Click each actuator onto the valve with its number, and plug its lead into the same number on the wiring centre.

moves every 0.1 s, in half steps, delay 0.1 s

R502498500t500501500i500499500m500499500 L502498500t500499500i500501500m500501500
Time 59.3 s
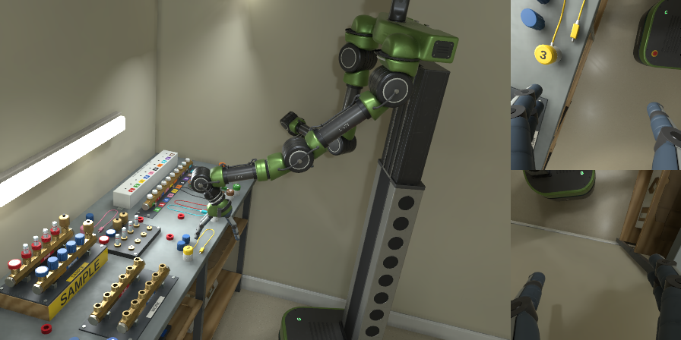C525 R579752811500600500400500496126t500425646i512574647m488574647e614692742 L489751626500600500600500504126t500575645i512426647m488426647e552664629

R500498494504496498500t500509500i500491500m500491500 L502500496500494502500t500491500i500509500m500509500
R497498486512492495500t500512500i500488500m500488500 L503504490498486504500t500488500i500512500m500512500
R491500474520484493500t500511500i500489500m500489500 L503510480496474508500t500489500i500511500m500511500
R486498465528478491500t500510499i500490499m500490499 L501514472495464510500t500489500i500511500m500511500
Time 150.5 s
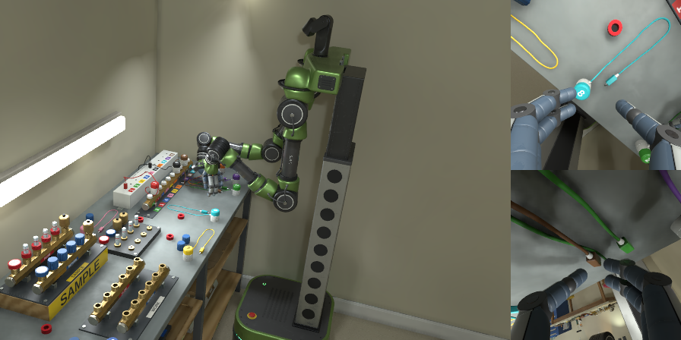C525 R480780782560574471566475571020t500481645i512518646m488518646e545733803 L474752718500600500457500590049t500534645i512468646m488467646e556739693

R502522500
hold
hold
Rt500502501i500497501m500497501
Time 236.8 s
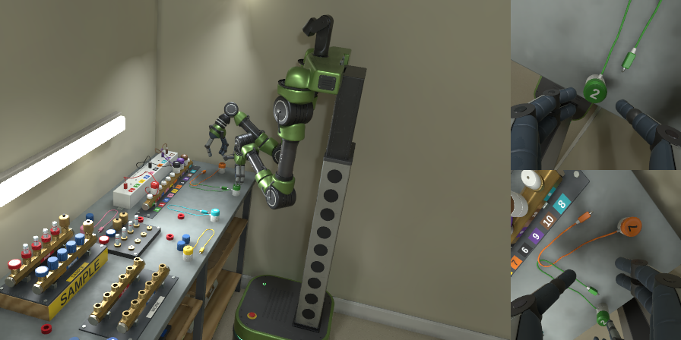C525 R474752821500600500581500559049t500466645i512532647m488533647e560737806 L505766780500600500481500598049t500534645i512468646m488467646e550739694

R502500498 L500544496
L500548498
L500546498
L502540498
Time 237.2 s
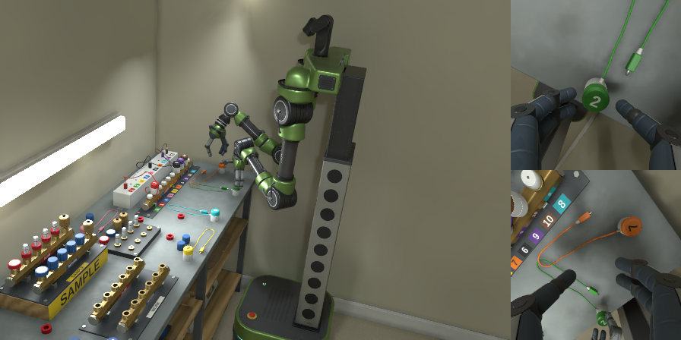C525 R474752821500600500581500559049t500466645i512532647m488533647e560737806 L505772780500600500481500598049t500534645i512468646m488467646e551739692

L502528498
hold
hold
Lt500496500i500503500m500503500
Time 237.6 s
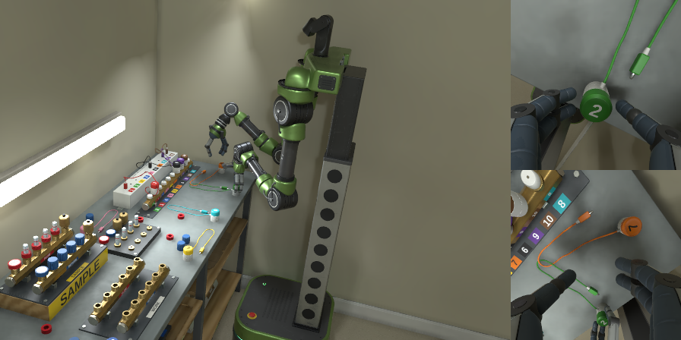C525 R474752821500600500581500559049t500466645i512532647m488533647e560737806 L505777780500600500481500598049t500534645i512468646m488467646e552739691

Lt500488500i500511500m500511500
hold
Lt500490500i500510500m500511500
Lt500491497i500506499m500506499
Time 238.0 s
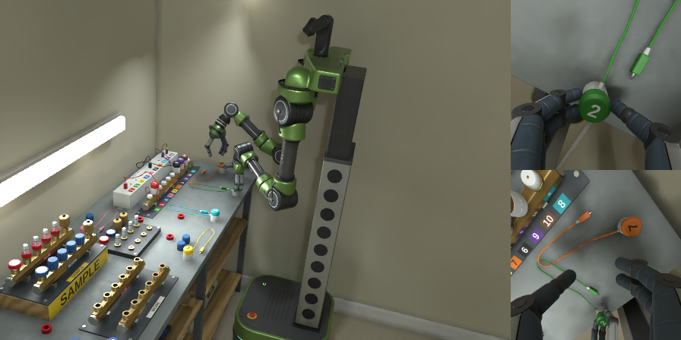C525 R474752821500600500581500559049t500466645i512532647m488533647e560737806 L505777780500600500481500598032t500525646i512476646m488475646e552739691

Lt500477490i500517494m500517494
Lt500464480i500527488m500527488
Li500528487m500529487
Lt500464480i500531486m500531486
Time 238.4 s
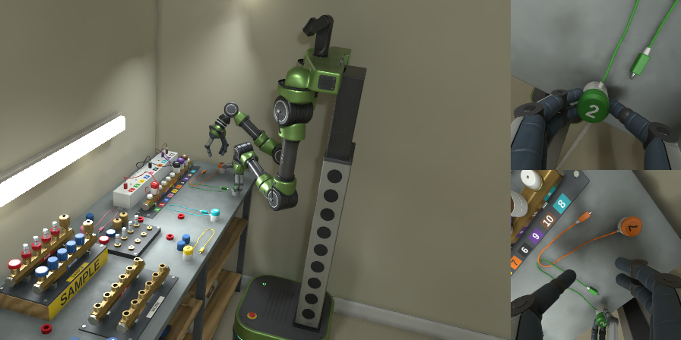C525 R474752821500600500581500559049t500466645i512532647m488533647e560737806 L505777780500600500481500598028t500521644i512476646m488476646e552739691

Li500532486m500532486
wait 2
L502472500
L500444500
L498408502502502502500
L494382502506502504500
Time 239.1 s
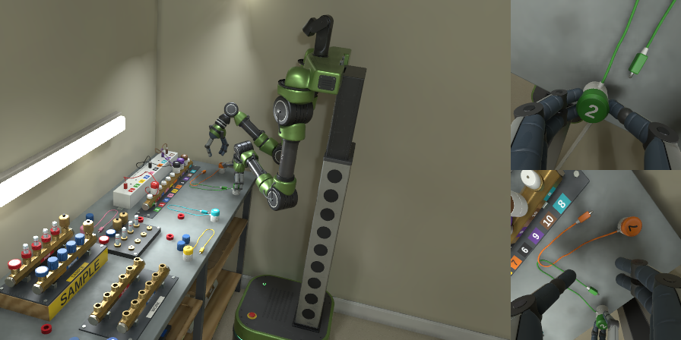C525 R474752821500600500581500559049t500466645i512532647m488533647e560737806 L505774780500600500481500598028t500521644i512476646m488476646e552739691

L484364505508500506500
L474356509510500507500
L463356514511500509500
L453356519511500509500
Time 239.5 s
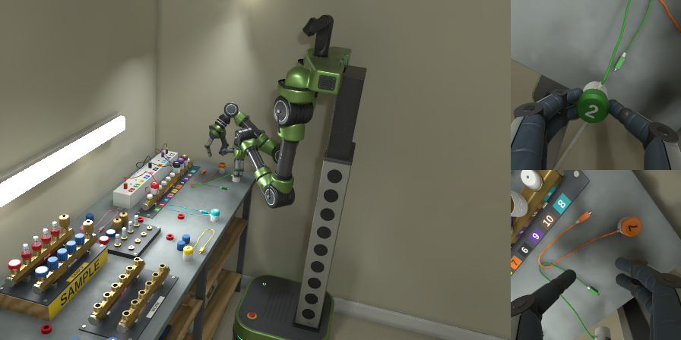C525 R474752821500600500581500559049t500466645i512532647m488533647e560737806 L502755781497600504482496598028t500521644i512476646m488476646e548739697

L443360523509500510500
L437362525509500510500
L431366528511500509500
L427368528511500509500
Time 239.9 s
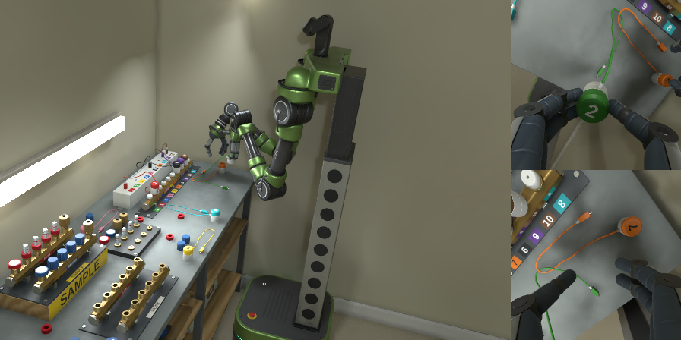C525 R474752821500600500581500559049t500466645i512532647m488533647e560737806 L494734785492599509482490598028t500521644i512476646m488476646e539737710

L423370530511500509500t500465481i500533485m500533485
L421370530511500509500
L422372532511500509500
L422372532511500509500
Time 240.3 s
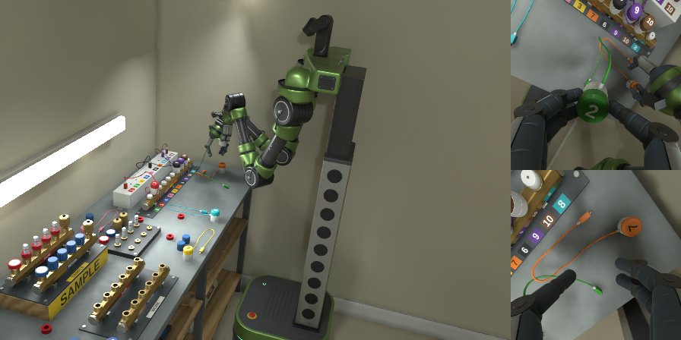C525 R474752821500600500581500559049t500466645i512532647m488533647e560738806 L482714790488598514483483597028t500521644i512476646m488477646e525731724

L422372532511500509500
L423370530511500509500
L425370528511500509500
L431374526511500509500
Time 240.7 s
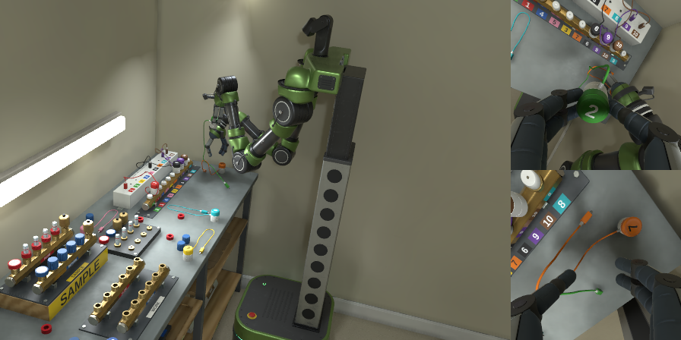C525 R474752821500600500581500559049t500466645i512532647m488533647e560738806 L470694795483597520484477596028t500521644i512476646m488477646e511719736

L443388521511500509500
L455410516508500508500
L472440509
hold
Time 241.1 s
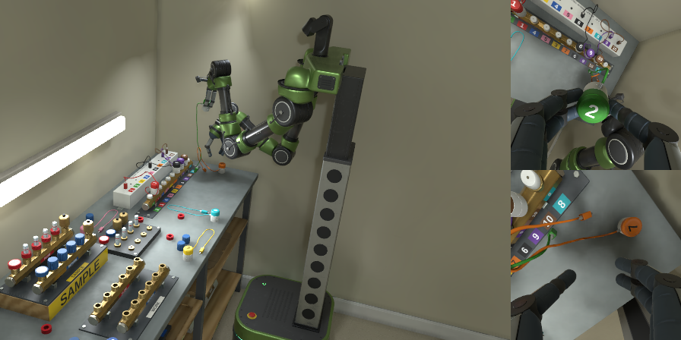C525 R474752821500600500581500559049t500466645i512532647m488533647e560738806 L460677799479595524485472595028t500521644i512476646m488477646e500707743

hold
hold
Lt500466482
hold
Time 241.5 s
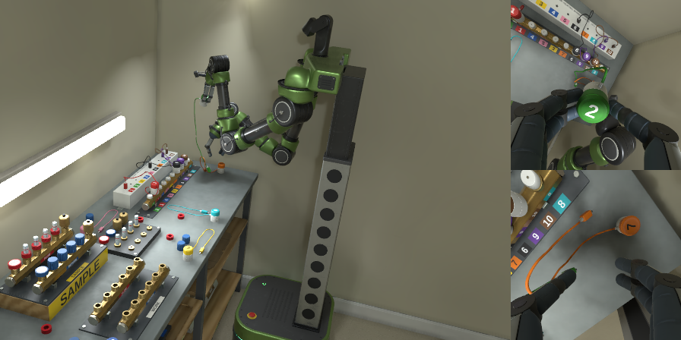C525 R474752821500600500581500559049t500466645i512532647m488533647e560738806 L458673800478594525485471595028t500521644i512476646m488477646e498704745

hold
hold
L502500496
hold
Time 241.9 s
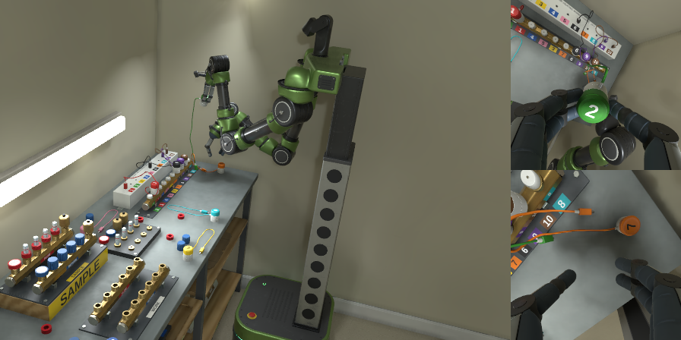C525 R474752821500600500581500559049t500466645i512532647m488533647e560738806 L458673800478594525485471594028t500521644i512476646m488477646e498704745

hold
hold
hold
hold
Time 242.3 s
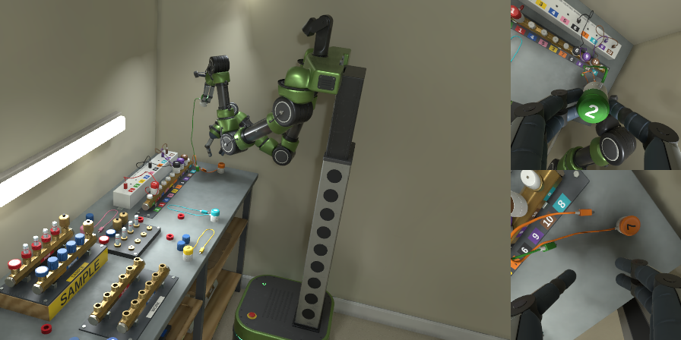C525 R474752821500600500581500559049t500466645i512532647m488533647e560738806 L458673800478594526485471594028t500521644i512476646m488477646e498704745

hold
hold
hold
hold
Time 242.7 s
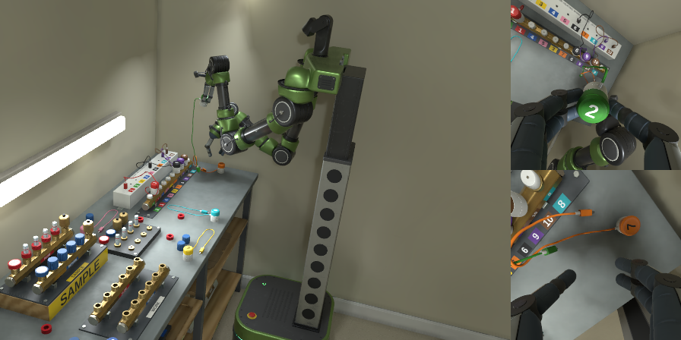C525 R474752821500600500581500559049t500466645i512532647m488533647e560738806 L458673800478594525485471594028t500521644i512476646m488477646e498704745

hold
hold
hold
hold
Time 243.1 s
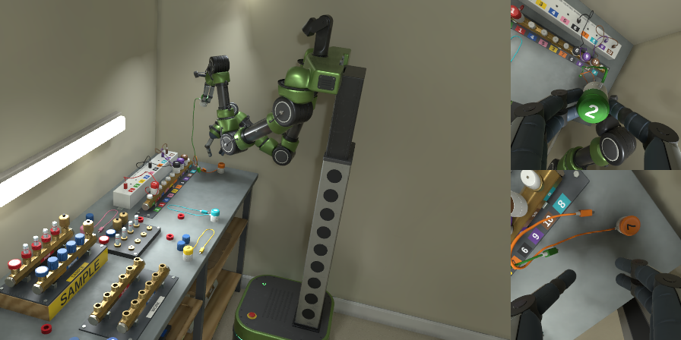C525 R474752821500600500581500559049t500466645i512532647m488533647e560738806 L458673800478594525485471594028t500521644i512476646m488477646e498704745

hold
hold
hold
Lt500466483i500534484m500533484
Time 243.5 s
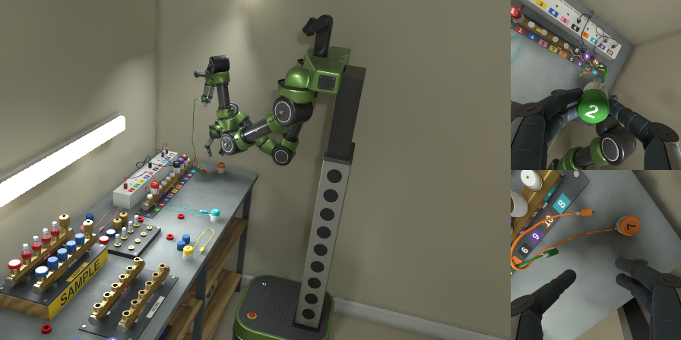C525 R474752821500600500581500559049t500466645i512532647m488533647e560738806 L458673800478594525485471594028t500521644i512476646m488477646e498704745

L504490496502500502500
L504472496508500506500
L504452498515500511500
L504436498519500515500
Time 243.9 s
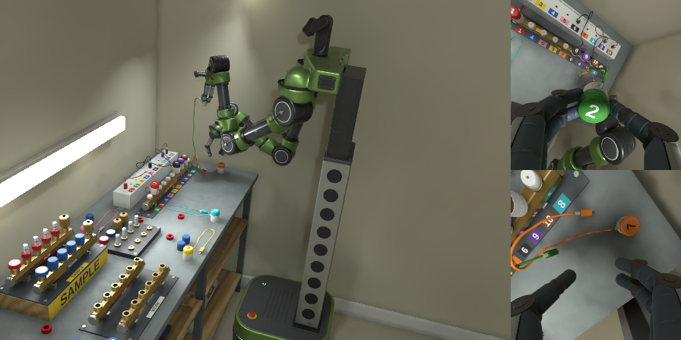C525 R474752821500600500581500559049t500466645i512532647m488533647e560738806 L458672800477594526485470594028t500521644i512477646m488477646e498704745

L506426498521500517500
L506422498521500519500
L506422498523500519500
L506420498523500521500
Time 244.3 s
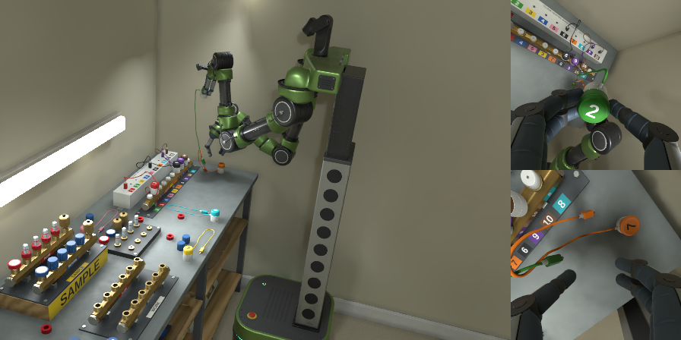C525 R474752821500600500581500559049t500466645i512532647m488533647e560738806 L458662800470588536488459591028t500521644i512477646m488477646e496702746

L506422498523500519500
L504430498521500517500
L504444498517500513500
hold
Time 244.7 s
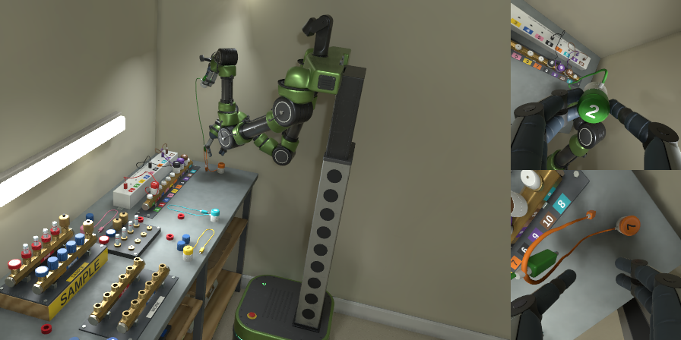C525 R474752821500600500581500559049t500466645i512532647m488533647e560738806 L458650801461580546493448585028t500521644i512477646m488477646e495699747

L502480496
hold
hold
hold
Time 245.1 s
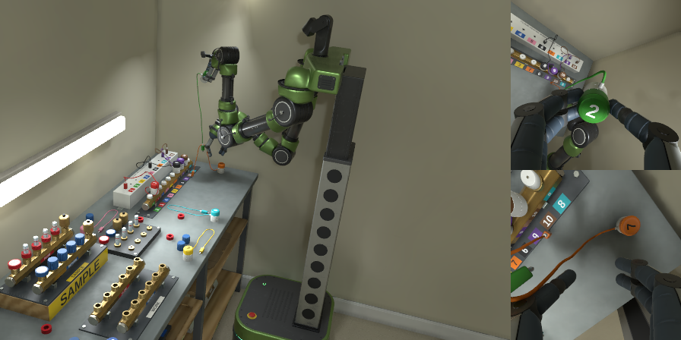C525 R474752821500600500581500559049t500466645i512532647m488533647e560738806 L458646801458577549495444583028t500521644i512477646m488477646e494697748

hold
hold
hold
hold
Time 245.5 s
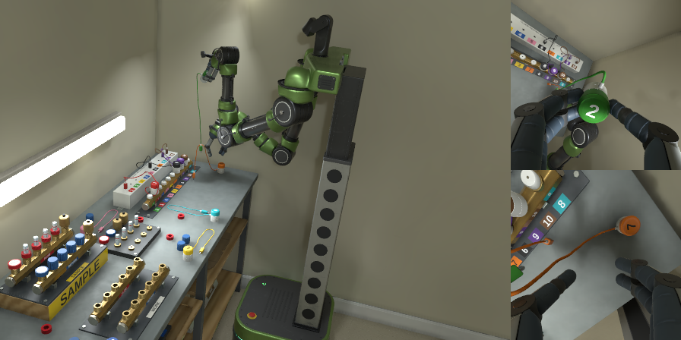C525 R474752821500600500581500559049t500466645i512532647m488533647e560738806 L458646801458577549495444583028t500521644i512477646m488477646e494697748

R502498498
hold
hold
hold
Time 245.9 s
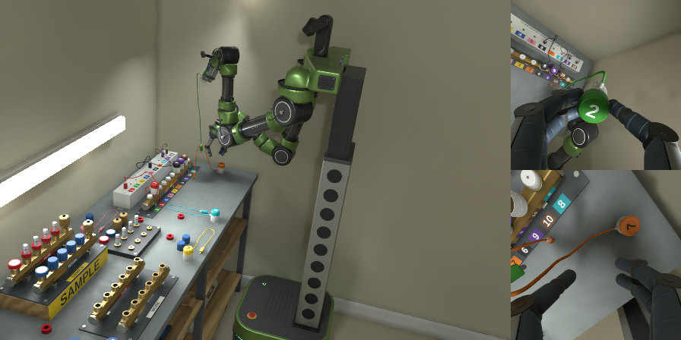C525 R474752821500600500581500559049t500466645i512532647m488533647e560738806 L458646801458577549495444583028t500521644i512477646m488477646e494697748

hold
hold
Lt500466483i500533483
hold
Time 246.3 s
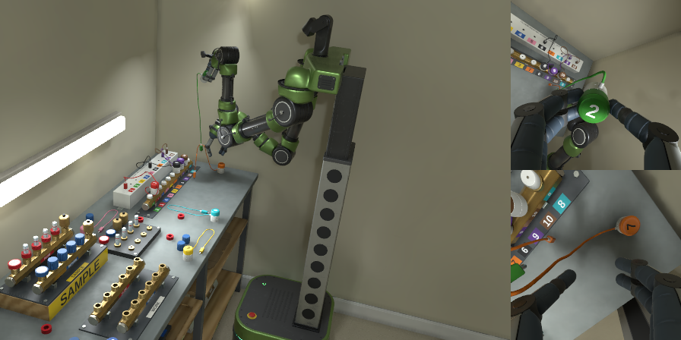C525 R474752821500600500581500559049t500466645i512532647m488533647e560738806 L458646801458577549495444583028t500521644i512477646m488477646e494697748

L505504490498494500500
L509514480494484500500
L507524472490474501500
L500534468488466501500
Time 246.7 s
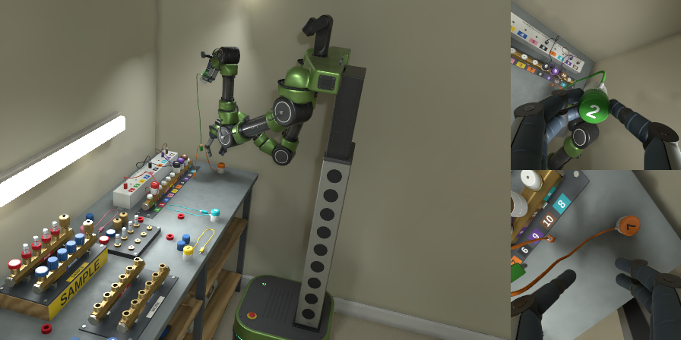C525 R474752821500600500581500559049t500466645i512532647m488533647e560738806 L458647800457577547493445583028t500522644i512477646m488477646e495698748

L494536466486462501500
L490536466484460501500
L492532460482460503500
L500526454482458503500
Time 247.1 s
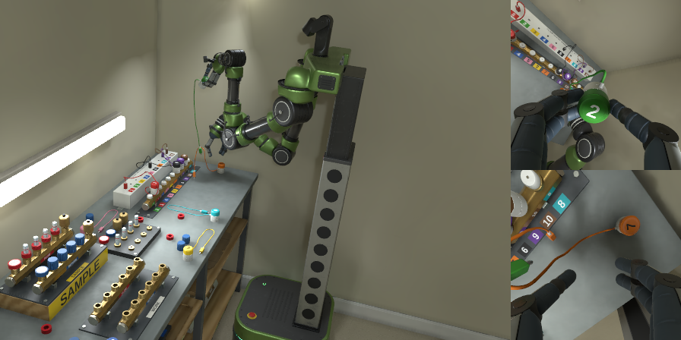C525 R474752821500600500581500559049t500466645i512532647m488533647e560738806 L457652795450580533477451584028t500522644i512477646m488477646e500701750

L509522443480458505500
L517520437480458505500
L522524433478458505500
L524528431478458505500
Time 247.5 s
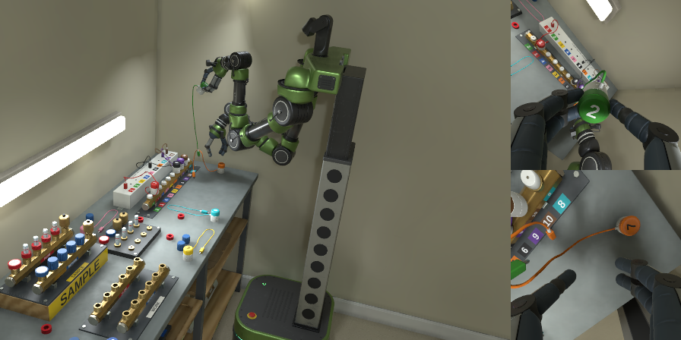C525 R474752821500600500581500559049t500466645i512532647m488533647e560738806 L457656787443581513460458581028t500522644i512477646m488477646e506703753

L526536431478458507500
L528542432478458507500
L531548436476458509500
L533552438476460509500
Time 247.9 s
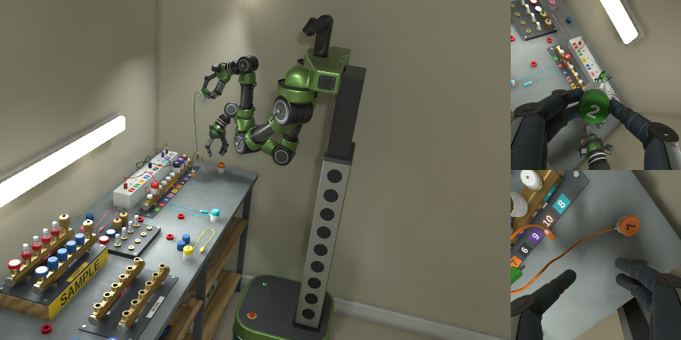C525 R474752821500600500581500559049t500466645i512532647m488533647e560738806 L461662776440580492444465575028t500522644i512477645m488477646e513708754

L537554444477460511500
L539552446477460511500
L547546443477460513500
L555538441475460513500
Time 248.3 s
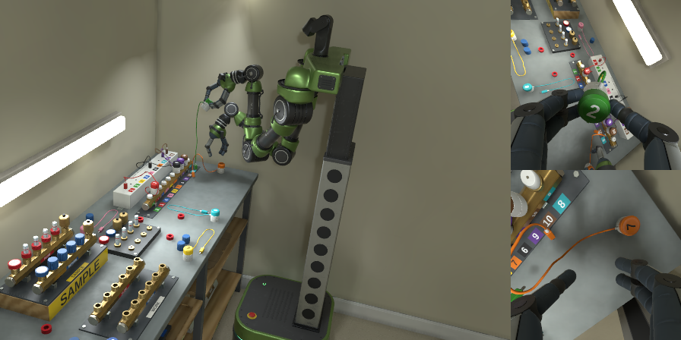C525 R474752821500600500581500559049t500466645i512532647m488533647e560738806 L466670767440574469430471565028t500522644i512477645m488478646e523716750

L561534439475460515500
L561532439477462515500
L549530445479466515500
L536528456483472513500
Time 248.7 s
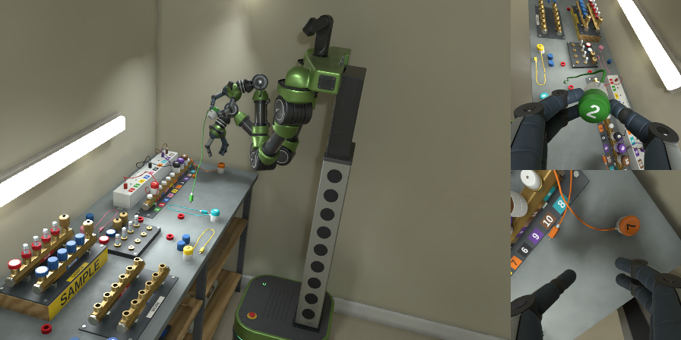C525 R474752821500600500581500559049t500466645i512532647m488533647e560738806 L474676758444565448420473553028t500522644i512477645m488478646e532723744

L522538469488480509500
L511556483
L504570492500498498500
L496578494504504492500
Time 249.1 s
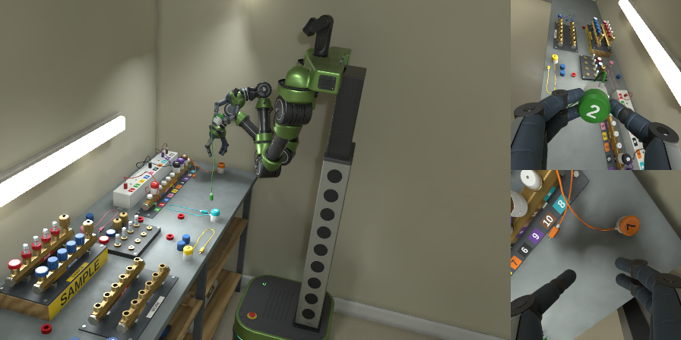C525 R474752821500600500581500559049t500466645i512532647m488533647e560737806 L479681752448557437415472545028t500522644i512477645m488478646e537728737

L481572479507508486500
L464562458509512481500
L441552435511514477500
L419546416513516475500
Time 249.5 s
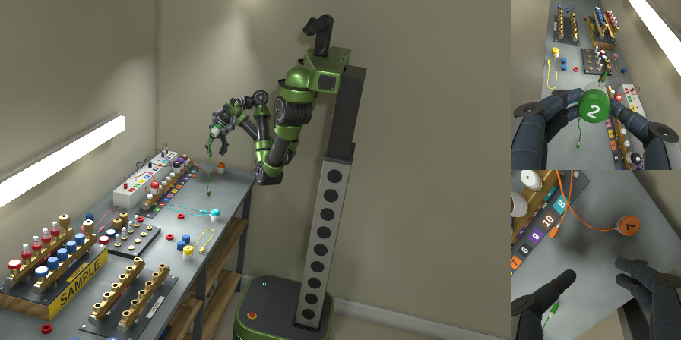C525 R474752821500600500581500559049t500466645i512532647m488533647e560737806 L476693750449562440415476547028t500522644i512477645m488478646e538732728

L403548411515518473500
L391554412515520471500
L386564424517522471500
L384572434516522469500
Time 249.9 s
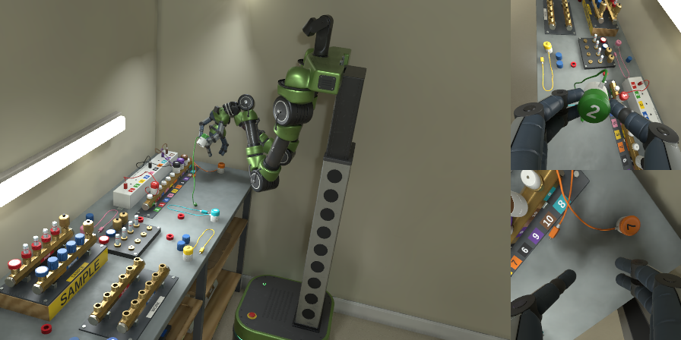C525 R474752821500600500581500559049t500466645i512532647m488533647e560737806 L463701738454572449417484553028t500522644i512477645m488478646e532734718

L385582446518524467500
L386590456518524467500
L386598464520524465500
L388602472520526465500
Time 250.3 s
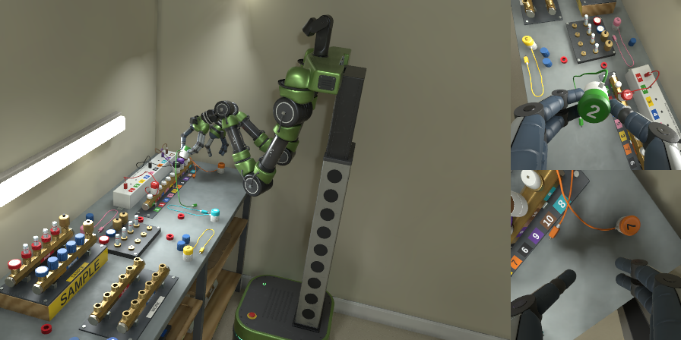C525 R474752821500600500581500559049t500466645i512532647m488533647e560738806 L445713729462584460421494561028t500522644i512477645m488478646e525734710

L393606480522526463500
L397608485522526463500
L403610491522526463500
L408610495522526463500
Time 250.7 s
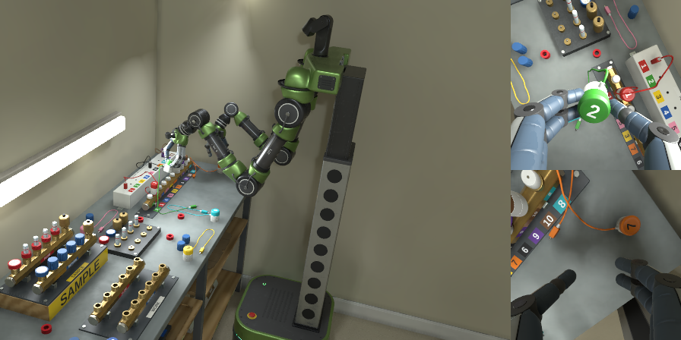C525 R474752821500600500581500559049t500466645i512532647m488533647e560738806 L428730726475593474430501571028t500522644i512478645m488478646e517732705

L414608501522526465500
L420606504522526465500
L436592505518524469500
L452576505515520475500
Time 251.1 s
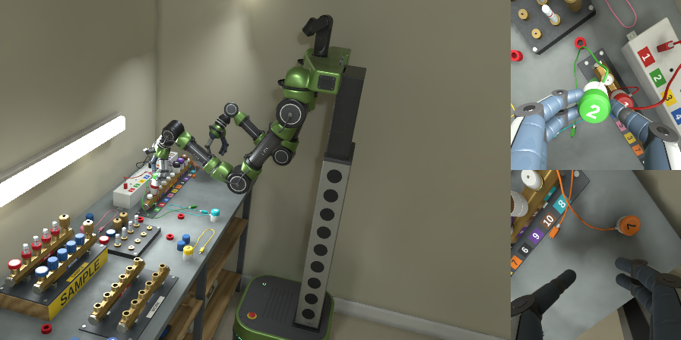C525 R474752821500600500581500559049t500466645i512532647m488533647e560738806 L415747726492599487441506580028t500522644i512478645m488478646e506728703

L470548504511514485500
L486526503
hold
hold
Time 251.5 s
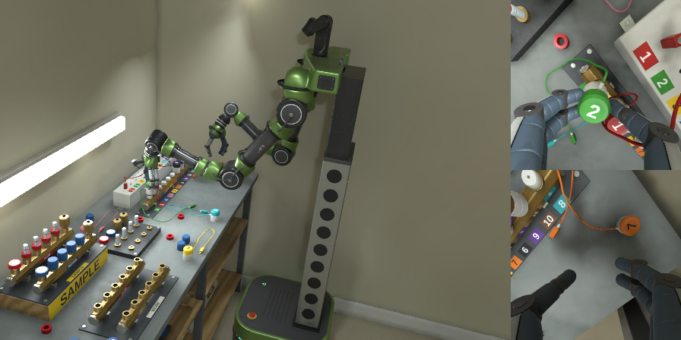C525 R474752821500600500581500559049t500466645i512532647m488533647e560738806 L408757726502600494449506586028t500522644i512478645m488478646e499724701

L502498502500500500500t500466484m500532484
hold
L502498500
L502500500504500500500
